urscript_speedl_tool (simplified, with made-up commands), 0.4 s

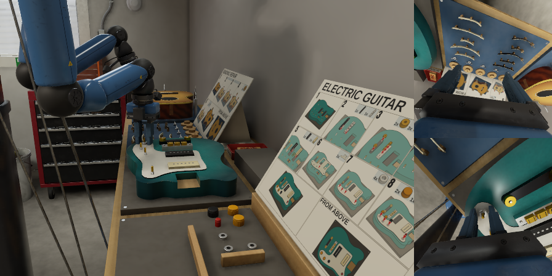R -199 320 1056, 0 100 0, 98 0 -20, 27. L -248 204 1315, 35 93 12, -33 0 94, 94. Base. Camera 1260, 0 28 96, 100 -1 0

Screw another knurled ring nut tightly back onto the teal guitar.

right: speedl(in_tool([-0.004, 0.005, -0.071, 0.00, 0.00, -0.02]), a=5)
right: rq_move(181)
left: speedl(in_tool([0.000, 0.000, 0.000, 0.00, 0.00, 0.00]), a=5)
left: rq_move(0)
set_base([0.000, 0.000, 0.000])
